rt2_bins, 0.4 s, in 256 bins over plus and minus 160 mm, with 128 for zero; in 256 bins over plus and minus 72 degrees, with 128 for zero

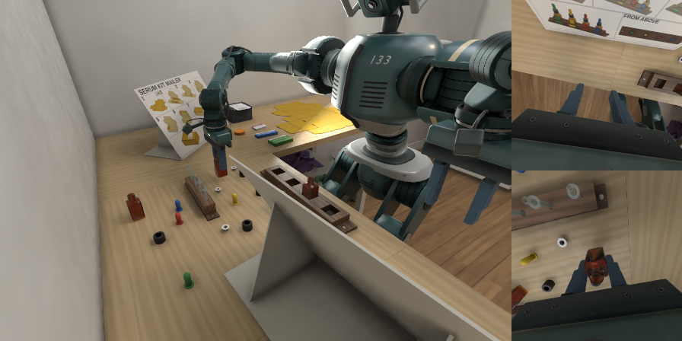R 455 -218 59, 0 0 -100, 2 -100 0, 33. L 292 362 194, 1 0 -100, 0 -100 0, 47. Base. Camera 708 501 454, -41 -77 -49, -87 49 -4

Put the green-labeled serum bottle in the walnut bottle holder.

0 125 179 171 128 128 128 199 128 128 128 128 128 128 145 128 128 128
